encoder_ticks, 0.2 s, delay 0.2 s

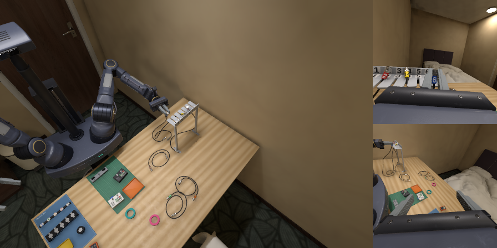R joints 36 -12 -7 114 48 82 47, 340 -281 451, 51 74 -43, 86 -42 30, 110. L joints -31 -68 -88 122 -136 -37 -134, 281 507 342, 99 -4 12, -4 -100 4, 12. Torso joints 582. Base. Camera 976 138 1271, -48 35 -80, 60 80 -1
2454,1908,1963,3345,2592,2983,2585,110,1700,1275,1044,3437,504,1629,529,12,582,0,0,2048

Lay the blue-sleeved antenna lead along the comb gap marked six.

2454,1908,1963,3345,2592,2983,2585,110,1671,1270,1039,3423,508,1644,522,0,582,0,0,2048
